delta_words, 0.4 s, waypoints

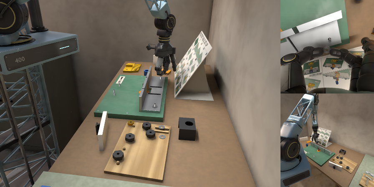R 125 443 1169, 0 100 0, 49 0 87, 15, tips 0 -22 158, 30 100 174, 0 16 160, -30 100 174. Base. Camera 518, 0 44 90, 100 1 0

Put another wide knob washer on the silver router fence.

R right 2 down 12 away 10 tipaway 0 close 15t500503499i500500500m500495498r500500500 B500500500
